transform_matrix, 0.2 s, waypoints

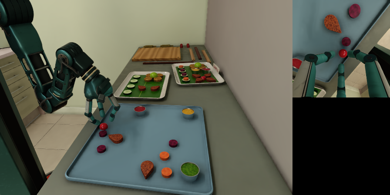R 305 -219 50, 1 0 -100, -88 47 -1, 39, tips 0 -28 152, 24 14 152, -24 14 152. Base. Camera 287 -838 427, 25 85 -46, 95 -32 -6
matrix: -0.471 -0.882 0.006 0.305 -0.882 0.471 -0.002 -0.219 -0.001 -0.006 -1.000 0.050; gripper: 0.039; thumb: 0.000 -0.028 0.152; index: 0.024 0.014 0.152; middle: -0.024 0.014 0.152
base: 0.000 0.000 0.000

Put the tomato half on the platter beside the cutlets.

matrix: -0.470 -0.883 0.005 0.305 -0.883 0.470 -0.002 -0.219 -0.001 -0.006 -1.000 0.036; index: 0.024 0.014 0.153; middle: -0.024 0.014 0.153
